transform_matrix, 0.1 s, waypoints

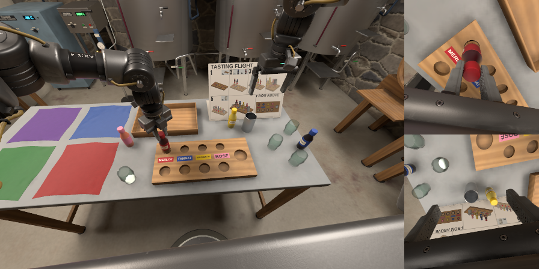R 559 -297 306, 0 0 -100, 0 100 0, 110. L 530 112 142, 0 0 -100, 64 -77 0, 26. Base. Camera 126 -9 617, 63 -7 -77, -12 -99 0
right matrix: -1.000 0.000 -0.001 0.559 0.000 1.000 0.000 -0.297 0.001 0.000 -1.000 0.306; gripper: 0.110
left matrix: 0.769 0.639 -0.002 0.530 0.639 -0.769 -0.002 0.112 -0.003 0.001 -1.000 0.142; gripper: 0.026
base: 0.000 0.000 0.000

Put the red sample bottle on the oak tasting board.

right matrix: -1.000 0.001 -0.001 0.559 0.001 1.000 0.000 -0.297 0.001 0.000 -1.000 0.306
left matrix: 0.776 0.630 -0.002 0.529 0.630 -0.776 -0.002 0.111 -0.003 0.000 -1.000 0.135; gripper: 0.018
